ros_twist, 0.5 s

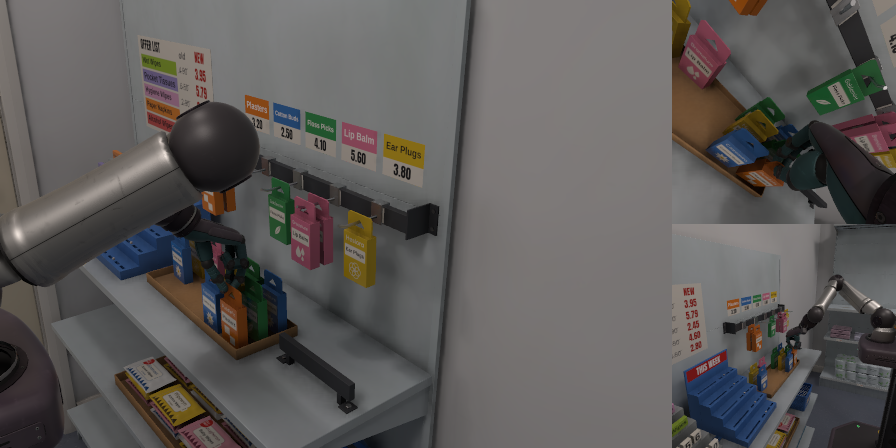R 494 129 120, 3 -26 -97, 100 1 3, 0, tips 15 39 125, 24 53 126, 6 53 126, -9 40 66, -21 39 59. Base. Camera -1 -759 642, 60 71 -37, 77 -64 1

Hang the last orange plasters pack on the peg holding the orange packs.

twist: {linear: {x: 0.001, y: -0.001, z: 0.092}, angular: {x: 0.00, y: 0.00, z: 0.00}}
gripper: {position: 0.000}
thumb: {thumb_x: 0.001, thumb_y: 0.011, thumb_z: -0.003}
index: {index_x: -0.003, index_y: -0.006, index_z: -0.003}
middle: {middle_x: -0.001, middle_y: -0.009, middle_z: -0.003}
ring: {ring_x: 0.000, ring_y: 0.000, ring_z: -0.008}
little: {little_x: 0.001, little_y: 0.001, little_z: -0.008}
cmd_vel: {linear: {x: 0.000, y: 0.000}, angular: {z: 0.000}}
